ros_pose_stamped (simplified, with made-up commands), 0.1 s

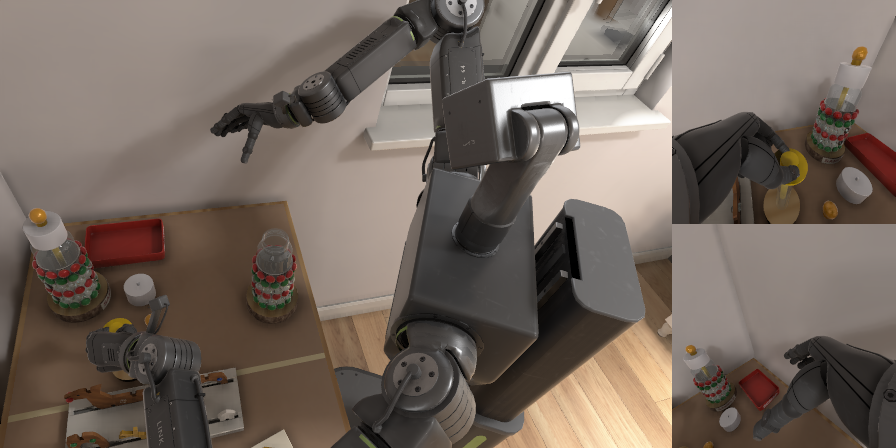R 501 -169 341, 39 59 -71, 83 -56 0, 81, tips 13 -10 103, 18 89 104, 3 90 105, -11 90 102, -24 88 86. L 573 167 154, 36 -61 -71, -86 -51 0, 9, tips 12 -24 104, 13 -55 105, 6 -37 53, -8 -34 48, -18 -34 44. Base. Camera 203 464 915, 7 -66 -74, -96 -26 14
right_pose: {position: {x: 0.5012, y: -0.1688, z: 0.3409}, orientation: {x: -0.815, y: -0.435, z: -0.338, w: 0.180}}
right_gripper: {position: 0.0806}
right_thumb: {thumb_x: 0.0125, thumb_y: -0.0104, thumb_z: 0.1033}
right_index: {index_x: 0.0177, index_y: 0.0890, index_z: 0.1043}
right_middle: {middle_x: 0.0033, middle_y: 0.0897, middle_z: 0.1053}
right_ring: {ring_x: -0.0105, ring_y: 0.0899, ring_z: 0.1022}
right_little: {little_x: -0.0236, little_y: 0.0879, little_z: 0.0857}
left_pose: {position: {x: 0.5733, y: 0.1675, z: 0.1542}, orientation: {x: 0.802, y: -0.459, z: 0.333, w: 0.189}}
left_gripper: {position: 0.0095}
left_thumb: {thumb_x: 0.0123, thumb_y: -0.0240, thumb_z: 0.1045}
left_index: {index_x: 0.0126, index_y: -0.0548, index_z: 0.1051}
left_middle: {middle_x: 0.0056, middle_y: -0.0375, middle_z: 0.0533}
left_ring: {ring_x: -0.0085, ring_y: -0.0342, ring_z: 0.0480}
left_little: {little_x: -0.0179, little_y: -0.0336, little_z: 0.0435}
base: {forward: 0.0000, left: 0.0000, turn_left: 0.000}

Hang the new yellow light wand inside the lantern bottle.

right_pose: {position: {x: 0.5013, y: -0.1686, z: 0.3409}, orientation: {x: -0.815, y: -0.436, z: -0.338, w: 0.180}}
right_index: {index_x: 0.0178, index_y: 0.0890, index_z: 0.1043}
right_ring: {ring_x: -0.0106, ring_y: 0.0899, ring_z: 0.1022}
left_pose: {position: {x: 0.5735, y: 0.1669, z: 0.1895}, orientation: {x: 0.802, y: -0.459, z: 0.333, w: 0.189}}
left_gripper: {position: 0.0000}
left_thumb: {thumb_x: 0.0134, thumb_y: -0.0360, thumb_z: 0.1013}
left_index: {index_x: 0.0144, index_y: -0.0431, index_z: 0.1015}
left_middle: {middle_x: 0.0056, middle_y: -0.0377, middle_z: 0.0529}
left_ring: {ring_x: -0.0088, ring_y: -0.0345, ring_z: 0.0474}
left_little: {little_x: -0.0177, little_y: -0.0338, little_z: 0.0434}
